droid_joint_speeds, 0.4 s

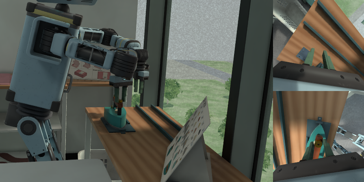R joints 90 31 -92 122 76 -89 -29, 339 -90 951, 0 0 -100, -86 -51 0, 30. L joints 99 41 -101 99 85 -77 -84, 471 209 934, 0 0 -100, 60 -80 0, 28. Torso joints 497. Base. Camera 160 -1873 1394, 14 97 -21, 99 -13 6

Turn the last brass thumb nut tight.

[0.07, 0.00, -0.08, 0.01, 0.02, 0.07, -1.56, 0.83, 0.00, 0.00, 0.00, 0.00, 0.00, 0.00, 0.00, 0.74, 0.000, 0.000, 0.000, 0.000]
